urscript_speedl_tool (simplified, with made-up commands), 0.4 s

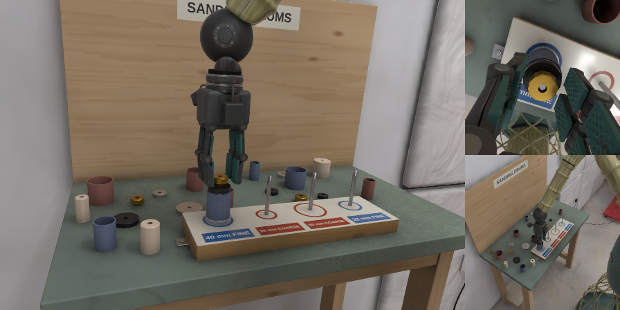R -12 195 582, 0 100 0, 92 0 40, 40. Camera 1180, 1 27 96, 100 -5 0

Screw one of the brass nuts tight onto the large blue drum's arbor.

speedl(in_tool([0.000, -0.001, 0.000, -0.01, 0.00, -1.98]), a=5)
rq_move(163)
